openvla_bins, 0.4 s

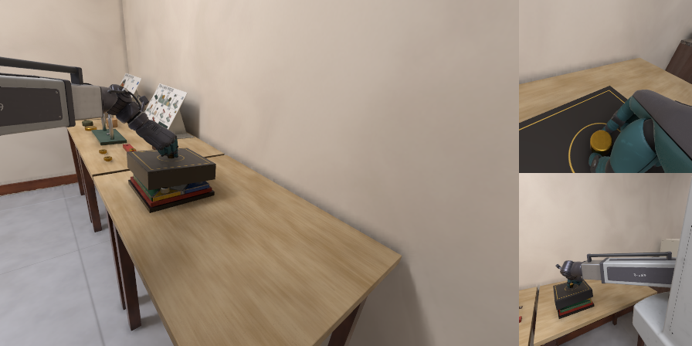R -306 -68 853, 1 64 77, 95 23 -21, 8, tips 15 25 122, 15 64 122, 7 33 70, -8 29 64, -17 31 57. Base. Camera 448, 11 -91 -40

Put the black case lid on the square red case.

128 133 130 128 126 129 0 128 128 128 128 128 128 128 128 128 128 128 128 128 128 128 128 128 128
